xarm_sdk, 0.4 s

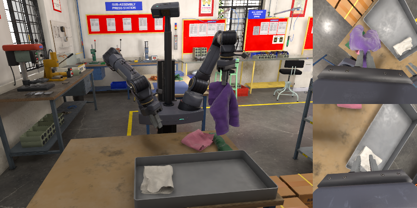R 527 -138 250, 5 35 -94, 77 59 25, 25. L 428 234 426, 0 0 -100, 63 -77 0, 9. Base. Camera 1437 -218 665, -95 8 -32, 9 100 -3
right.set_servo_cartesian([527.1, -137.6, 249.7, 164.8, -13.9, 131.0])
right.set_gripper_position(194)
left.set_servo_cartesian([428.1, 233.6, 426.3, -179.8, -0.1, 39.3])
left.set_gripper_position(72)
base.move(0.0, 0.0, 0.0)

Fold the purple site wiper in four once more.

right.set_servo_cartesian([504.8, -142.0, 273.8, 162.5, -27.0, 123.9])
right.set_gripper_position(232)
left.set_servo_cartesian([431.4, 200.8, 438.2, -179.7, -0.1, 49.6])
left.set_gripper_position(38)
